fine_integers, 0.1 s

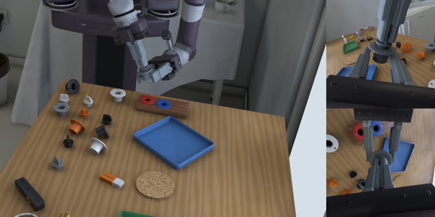R 514 108 175, 22 40 -89, 31 84 45, 3. L 523 129 132, 82 -56 -4, -52 -73 -44, 42. Camera 1747 46 826, -83 10 -55, 5 99 11
51430,10806,17533,5344,28706,6721,297,52307,12879,13191,18940,-11092,21079,4196

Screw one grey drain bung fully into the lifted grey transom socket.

51379,10816,17534,-1400,28327,5871,2,52299,12877,13193,18940,-11092,21078,4196
